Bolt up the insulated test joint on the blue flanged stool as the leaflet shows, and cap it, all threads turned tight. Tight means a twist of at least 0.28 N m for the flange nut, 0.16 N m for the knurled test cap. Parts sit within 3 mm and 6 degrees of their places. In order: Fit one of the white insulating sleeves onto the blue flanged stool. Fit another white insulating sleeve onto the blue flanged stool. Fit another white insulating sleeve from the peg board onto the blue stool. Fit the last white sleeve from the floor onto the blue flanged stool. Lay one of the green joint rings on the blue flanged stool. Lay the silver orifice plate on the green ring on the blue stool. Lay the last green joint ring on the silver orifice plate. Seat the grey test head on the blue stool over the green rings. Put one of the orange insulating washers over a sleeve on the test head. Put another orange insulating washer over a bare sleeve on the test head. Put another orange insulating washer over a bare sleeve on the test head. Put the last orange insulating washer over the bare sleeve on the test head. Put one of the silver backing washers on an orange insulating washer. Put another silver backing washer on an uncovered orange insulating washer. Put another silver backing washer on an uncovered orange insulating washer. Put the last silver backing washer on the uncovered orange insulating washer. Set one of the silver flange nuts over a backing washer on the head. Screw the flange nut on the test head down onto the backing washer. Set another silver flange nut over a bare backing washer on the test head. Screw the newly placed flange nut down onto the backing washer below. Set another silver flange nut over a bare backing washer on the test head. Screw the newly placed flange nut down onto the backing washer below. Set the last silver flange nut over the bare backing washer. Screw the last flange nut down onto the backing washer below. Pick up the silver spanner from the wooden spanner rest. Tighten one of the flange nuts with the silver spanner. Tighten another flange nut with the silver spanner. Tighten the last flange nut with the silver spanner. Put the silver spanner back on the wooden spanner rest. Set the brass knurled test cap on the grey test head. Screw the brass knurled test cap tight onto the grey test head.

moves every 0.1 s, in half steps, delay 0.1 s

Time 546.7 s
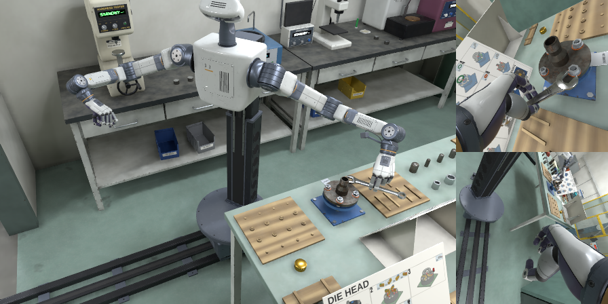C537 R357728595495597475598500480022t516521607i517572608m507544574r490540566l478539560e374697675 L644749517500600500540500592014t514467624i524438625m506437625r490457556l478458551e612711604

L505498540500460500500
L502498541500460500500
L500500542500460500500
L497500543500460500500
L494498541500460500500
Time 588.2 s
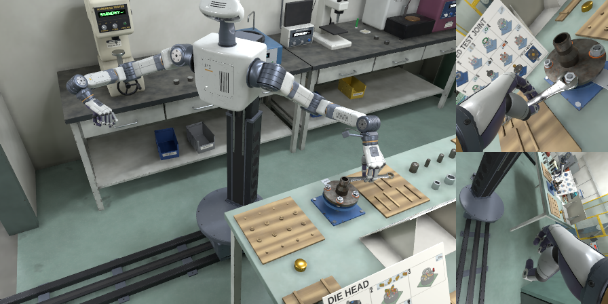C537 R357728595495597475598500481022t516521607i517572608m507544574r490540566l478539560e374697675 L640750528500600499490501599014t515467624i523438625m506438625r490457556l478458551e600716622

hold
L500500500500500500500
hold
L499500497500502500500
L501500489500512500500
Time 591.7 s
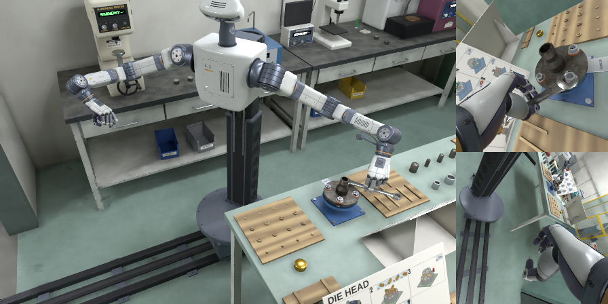C537 R357728595495597475598500481022t516521607i517572608m507544574r490540566l478539560e374697675 L638750514500600500546500589014t515468625i524438625m505438625r490457556l478458551e612710604

hold
L494498488500512500500
L491498482500524500500
L491498482500520500500
hold
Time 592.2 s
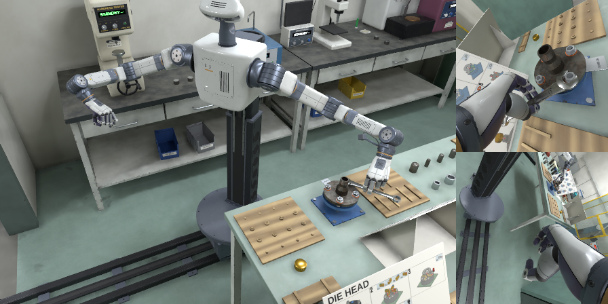C537 R357728595495597475598500481022t516521607i517572608m507544574r490540566l478539560e374697675 L637750512500600500555500584014t515468625i524438625m505438625r490457556l478458551e613709601

L499498497500502500500
hold
hold
L497500496500504500500
L495500493500508500500
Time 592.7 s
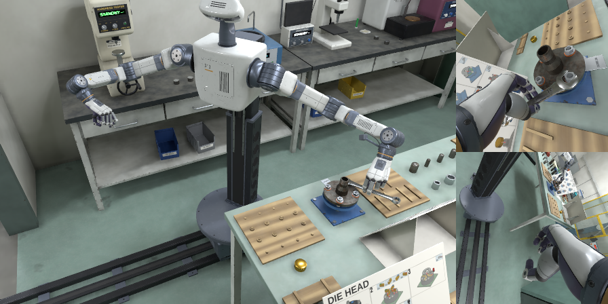C537 R357728595495597475598500481022t516521607i517572608m507544574r490540566l478539560e374697675 L637750511500600500557500582014t515468625i524438625m505438625r490457556l478458551e614709599

hold
hold
hold
L501498503501496498500
L505498504500492500500
L506498505500492500500
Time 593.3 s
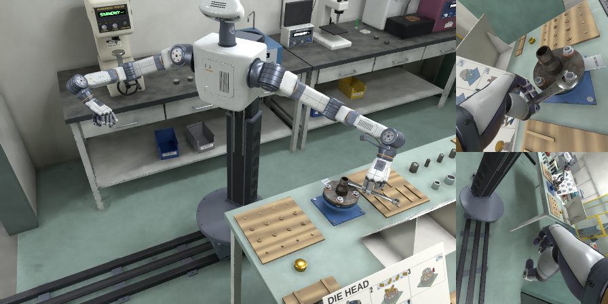C537 R357728595495597475598500480022t516521607i517572608m507544574r490540566l478539560e374697675 L637750511500600500558500581014t515468625i524438625m505438625r490457556l478458551e614709599

L510500503500494500500
L511500501500494500500
L512500499
hold
hold
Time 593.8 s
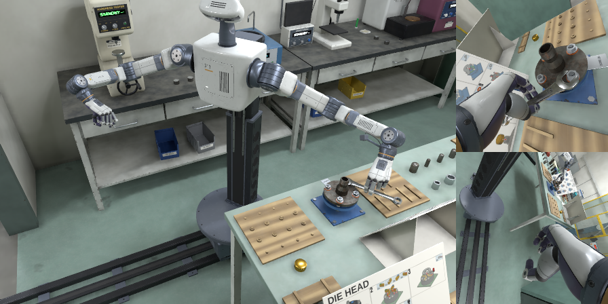C537 R357728595495597475598500480022t516521607i517572608m507544574r490540566l478539560e374697675 L639750511500600499554501584014t515467624i524438625m505438625r490457556l478458551e614709599

L499498502501498498500
hold
hold
hold
L511500501500498500500
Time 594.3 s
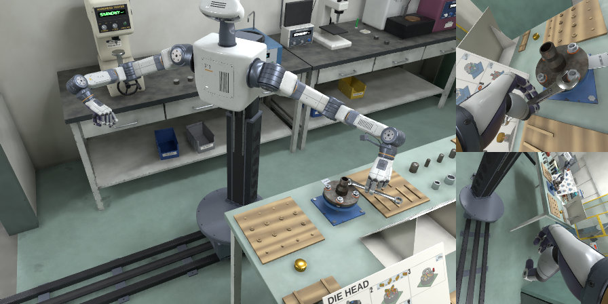C537 R357728595495597475598500481022t516521607i517572608m507544574r490540566l478539560e374697675 L639750511500600500554500584014t515467624i524438625m505438625r490457556l478458551e614709599

L520498505500492500500
L524498516500480500500t502478491i498510496m500509496
L519498529500468500500
L515498538500462500500
L512498539498460499500
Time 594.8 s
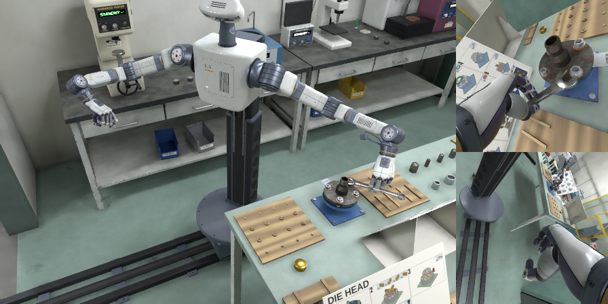C537 R357728595495597475598500481022t516521607i517572608m507544574r490540566l478539560e374697675 L644750516500600500537500593014t515467624i524437625m506437625r490457556l478458551e612710605

L508498539500460500500e470522548
L505498540500460500500e462532542
L502500541500460500500e459532540
L500500542500460500500
L498500541500462500500
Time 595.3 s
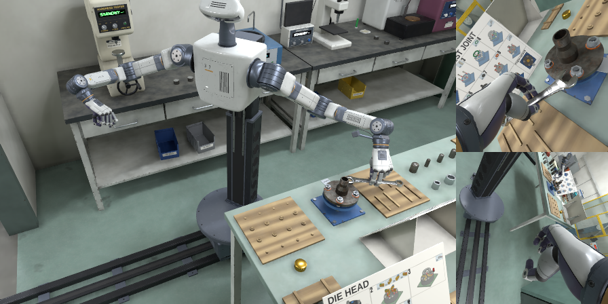C537 R357728595495597475598500481022t516521607i517572608m507544574r490540566l478539560e374697675 L645750526500600500504500600014t515467624i524437625m506437625r490457556l478458551e603716616

L496498540500462500500
L492498540500462500500
L488498539500460500500
L485500540500460500500
L486500538500462500500
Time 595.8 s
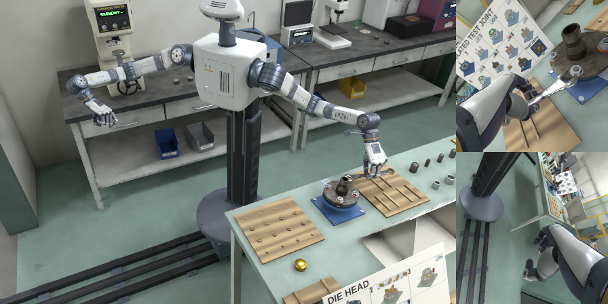C537 R357728595495597475598500480022t516521607i517572608m507544574r490540566l478539560e374697675 L643750536501600500471500596014t515467624i524437625m506437625r490457556l478458551e594720626

L487500532500468500500
L491498523500478500500
L495498511500488500500
hold
L500500500
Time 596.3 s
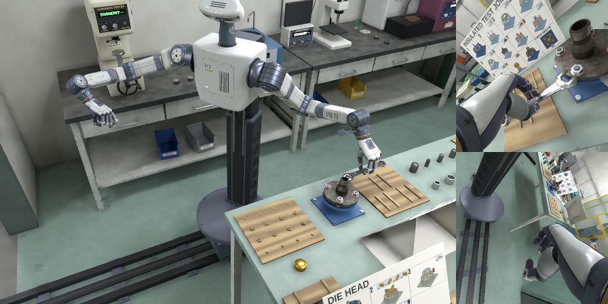C537 R357728595495597475598500481022t516521607i517572608m507544574r490540566l478539560e374697675 L641750540501600499455501589014t515467624i524437625m506437625r490457556l478458551e588722629

hold
hold
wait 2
L494500495501502503500t501479493i498511497m500510496
L489502490
L487502489
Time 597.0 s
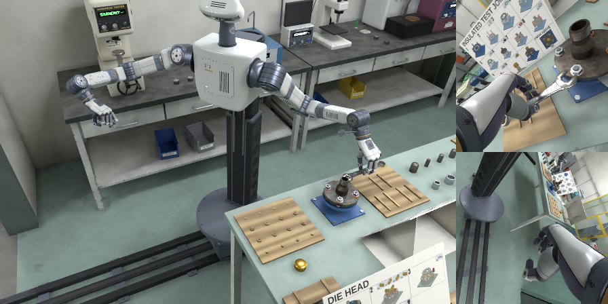C537 R357728595495597475598500481022t516521607i517572608m507544574r490540566l478539560e374697675 L640750540499600500456500590014t515467624i523438625m506437625r490457556l478458551e589722629

L489500490
hold
hold
Lt503478492
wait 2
L504498506
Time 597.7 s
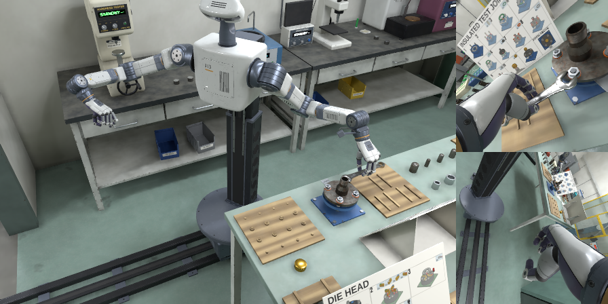C537 R357728595495597475598500481022t516521607i517572608m507544574r490540566l478539560e374697675 L640751539500600500455500589014t514467624i523438625m506438625r490457556l478458551e588722628

L510498516
L510500516
hold
hold
L500498500
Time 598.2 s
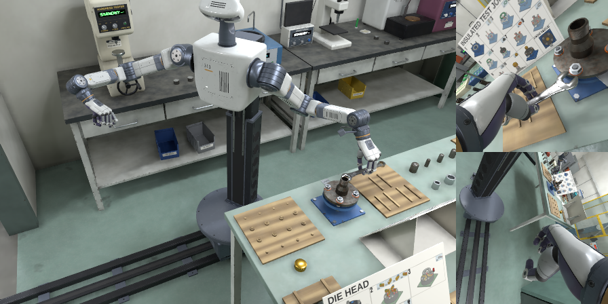C537 R356728595495597475598500480022t516521607i517572608m507544574r490540566l478539560e374697675 L641751541499600500456500590014t514467624i523438625m506438625r490457556l478458551e588722630

hold
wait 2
L497498492501498498500
L494496484501496498500
L489496481
L489498486
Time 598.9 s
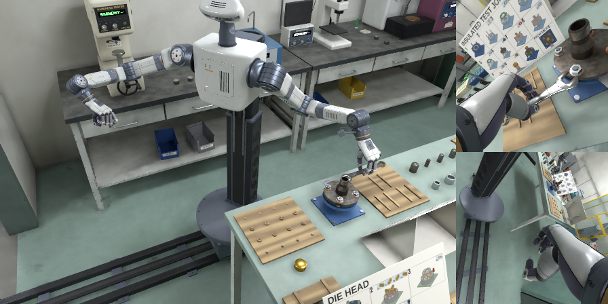C537 R357728595495597475598500481022t516521607i517572608m507544574r490540566l478539560e374697675 L640750539500600500454500589014t514467624i523438625m506438625r490457556l478458551e589722628

L493498492
Lt504478492
L495498497
hold
hold
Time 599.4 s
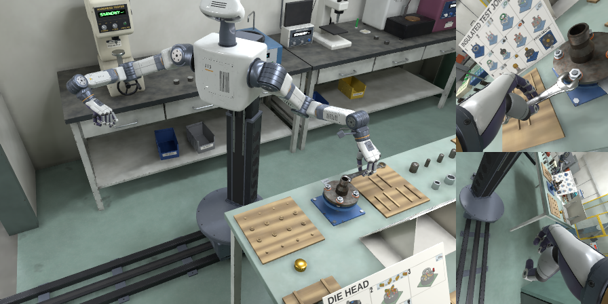C537 R357728595495597475598500481022t516521607i517572608m507544574r490540566l478539560e374697675 L640750538500600500454500589014t514467624i523438625m506438625r490457556l478458551e589723628

hold
L497500496
L492500494
L489498490
L489498490
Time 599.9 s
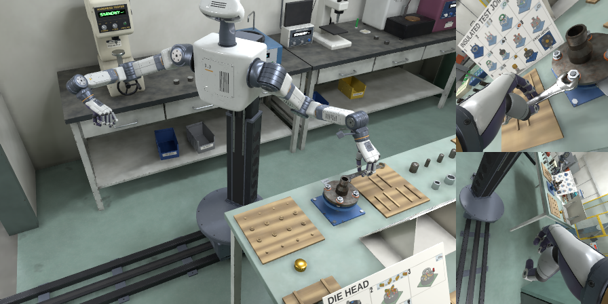C537 R357728595495597475598500481022t516521607i517572608m507544574r490540566l478539560e374697675 L638750537500600500454500589014t514467624i523438625m506438625r490457556l478458551e588723628

hold
Lt505477492
hold
hold
L505498489500514500500
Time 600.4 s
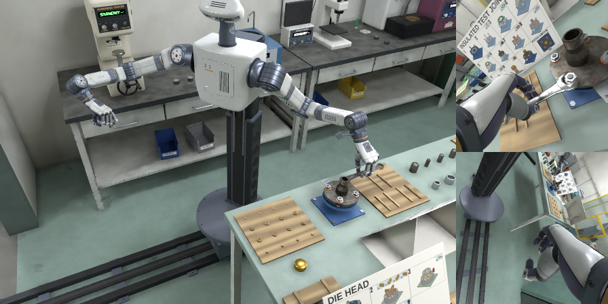C537 R357728595495597475598500481022t516521607i517572608m507544574r490540566l478539560e374697675 L637750536500600500454500589014t515467624i523438625m506438625r490457556l478458551e588723627

L510498480500526500500
L510498480500522500500
hold
L502500496500502500500
hold
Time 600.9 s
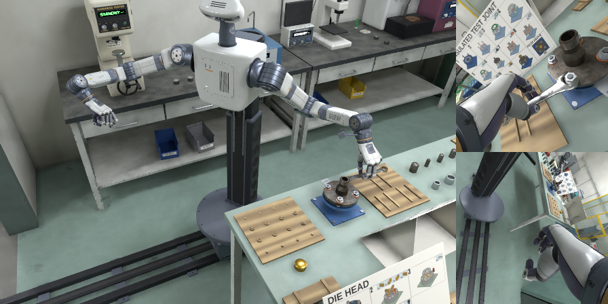C537 R357728595495597475598500481022t516521607i517572608m507544574r490540566l478539560e374697675 L639750534500600500466500594014t515468625i523439625m506438625r490457556l478458551e592721625

hold
L503498488500512500500
L508498479500522500500
L507498481500520500500
L503500490
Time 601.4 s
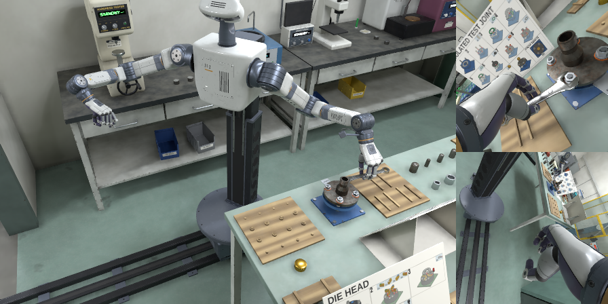C537 R357728595495597475598500481022t516521607i517572608m507544574r490540566l478539560e374697675 L640750532500600500475500597014t515468625i523439625m506438625r490457556l478458551e596719624

hold
hold
L503500488500512500500
L506500478500522500500
L505500480500520500500
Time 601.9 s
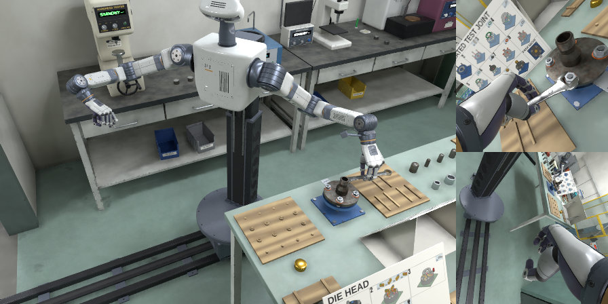C537 R356728595495597475598500481022t516521607i517572608m507544574r490540566l478539560e374697675 L640750530500600500482500598014t515468625i523439625m506439625r490457556l478458551e598718622

hold
hold
hold
L502498487500512500500t503476491i499509497m499508496
L501498479500522500500
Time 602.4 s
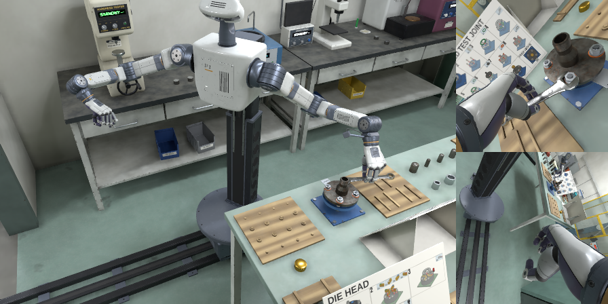C537 R356728595495597475598500481022t516521607i517572608m507544574r490540566l478539560e374697675 L640750528500600500489500599014t515468625i523439625m506438625r490457556l478458551e600717620

L503498479500520500500
L501500489
hold
hold
hold
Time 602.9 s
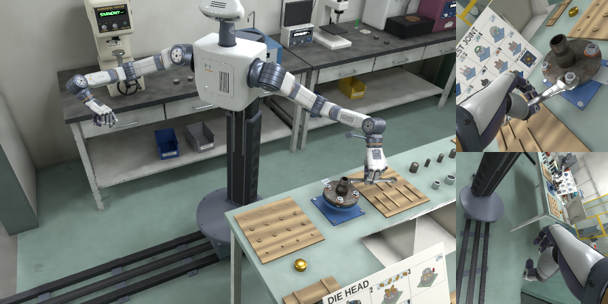C537 R356728595495597475598500481022t516521607i517572608m507544574r490540566l478539560e374697675 L640750525500600500499500600014t515468625i524439625m506438624r490457556l478458551e602716618

L502500487500512500500
L501498479500522500500
L501498479500520500500
hold
hold
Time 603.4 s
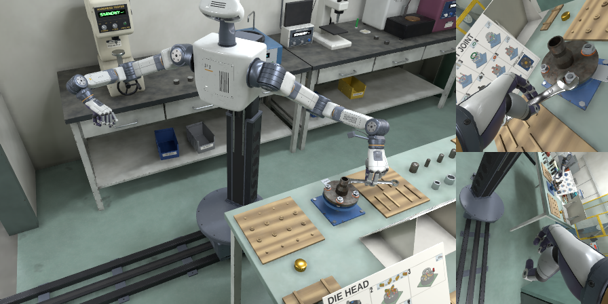C537 R357728595495597475598500481022t516521607i517572608m507544574r490540566l478539560e374697675 L641750523500600501510499599014t515468625i524439625m506438624r490457556l478458551e605715615

L501498498498500499500
hold
hold
L500500487500512500500
L497500479500522500500
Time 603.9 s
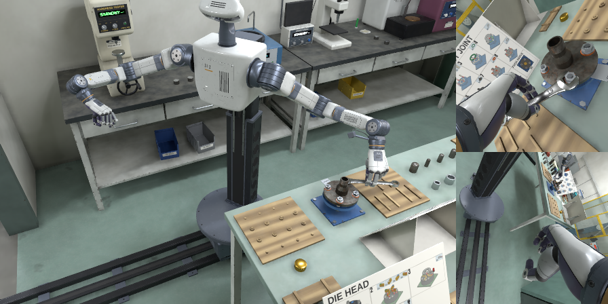C537 R356728595495597475598500481022t516521607i517572608m507544574r490540566l478539560e374697675 L641750523500600500511500599014t515468625i524439625m506438624r490457556l478458551e604715615

L499498479500520500500t502476491m500507498
L499498488
hold
hold
L497500488500512500500
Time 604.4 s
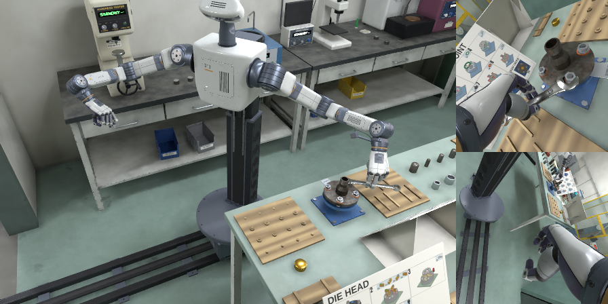C537 R357728595495597475598500481022t516521607i517572608m507544574r490540566l478539560e374697675 L640750520500600500522500598014t515468625i524439625m506438625r490457556l478458551e607714611

L495500478500524500500
L497498479500522500500
L499498488
hold
hold
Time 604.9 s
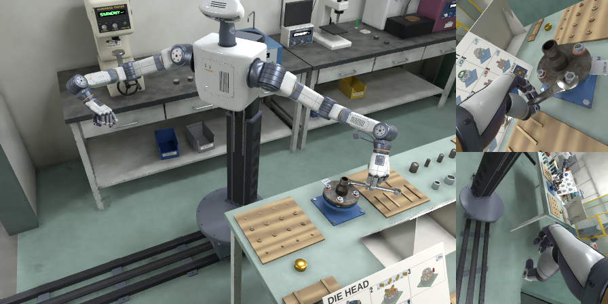C537 R357728595495597475598500481022t516521607i517572608m507544574r490540566l478539560e374697675 L640750517500600500533500594014t515468625i524439625m506438625r490457556l478458551e609713608

hold
L497500488500512500500
L493500479500522500500
L494498480500520500500
hold
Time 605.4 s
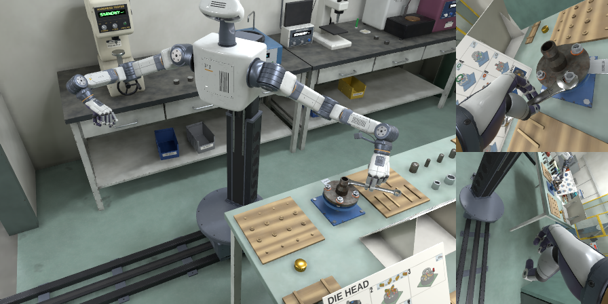C537 R357728595495597475598500481022t516521607i517572608m507544574r490540566l478539560e374697675 L639750515500600500541500591014t515468625i524439625m506438625r490457556l478458551e611712604

L498498495
hold
hold
L495500487500512500500
L491498478500522500500
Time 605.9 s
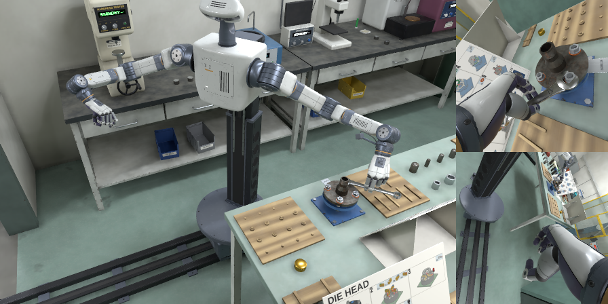C537 R357728595495597475598500481022t516521607i517572608m507544574r490540566l478539560e374697675 L639750515500600500543500590014t515468625i524439625m506438625r490457556l478458551e611711603

L492498480500520500500
hold
hold
hold
L494500488500510500500
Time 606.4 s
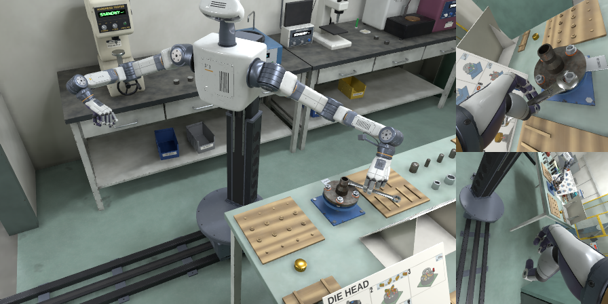C537 R357728595495597475598500481022t516521607i517572608m507544574r490540566l478539560e374697675 L637750512500600500553500585014t515468625i524439625m506438625r490457556l478458551e612710600

L493500483500516500500
L492498485500514500500
hold
hold
Lt501476491i499508497
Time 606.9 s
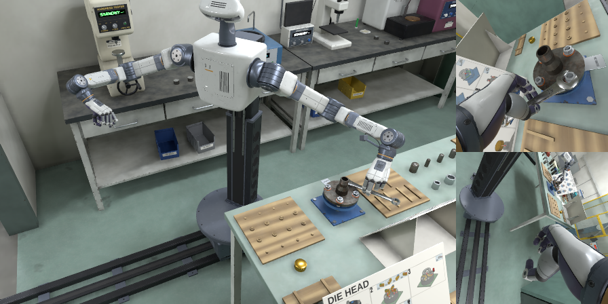C537 R357728595495597475598500481022t516521607i517572608m507544574r490540566l478539560e374697675 L636750511500600500559500581014t515468625i524439625m506439625r490457556l478458551e613710597

hold
L501500498500498500500
L504498502500492500500
L507498503500490500500
L509498504500492500500
L511500501500494500500
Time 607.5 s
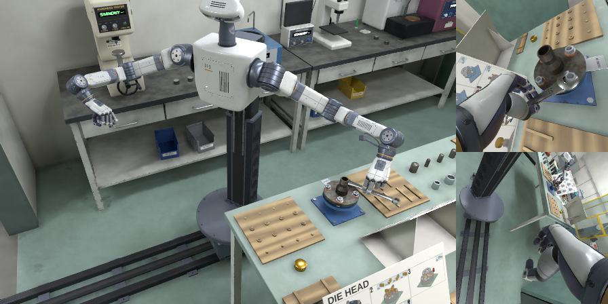C537 R356728595495597475598500480022t516521607i517572608m507544574r490540566l478539560e374697675 L637750511500600500555500583014t515467624i524438625m506438625r490457556l478458551e613710598

L513500500500494500500
hold
hold
L502500501m499509496
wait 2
L511498501500496500500
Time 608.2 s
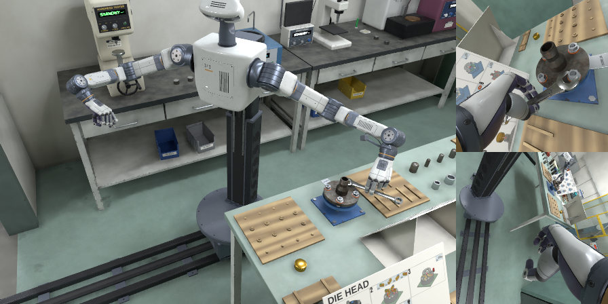C537 R356728595495597475598500481022t516521607i517572608m507544574r490540566l478539560e374697675 L639750511500600500553500585014t514467624i524438625m506437625r490457556l478458551e613710598

L520498505500492500500
L523498518500480500500
L518498531500468500500
L514498540500462500500
L511498541500460500500
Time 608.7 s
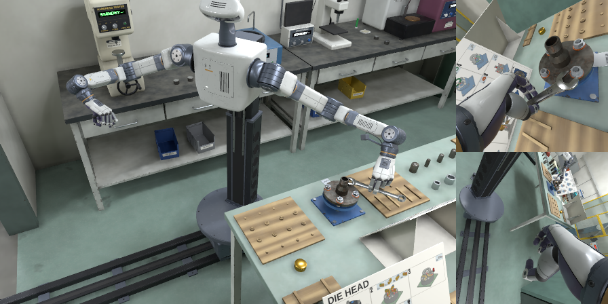C537 R357728595495597475598500481022t516521607i517572608m507544574r490540566l478539560e374697675 L643750515500600500539500592014t514467624i524438625m506437625r490457556l478458551e611711604

L508498539500460500500
L506500538500460500500
L502500541500462500500
L500498542500460500500
L498498541500460500500
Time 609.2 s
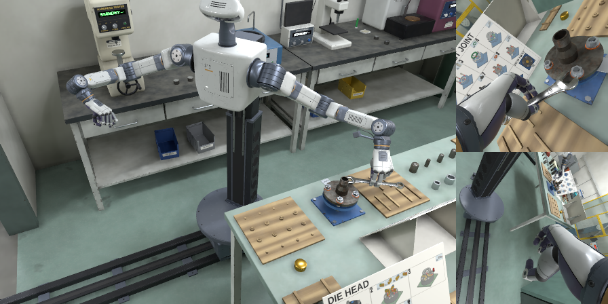C537 R357728595495597475598500480022t516521607i517572608m507544574r490540566l478539560e374697675 L645750525500600500507500600014t514467624i524438625m506437625r490457556l478458551e604715616

L496498540500460500500
L492500540500462500500
L487500540501460498500
L485500540500460500500
L486498538500462500500
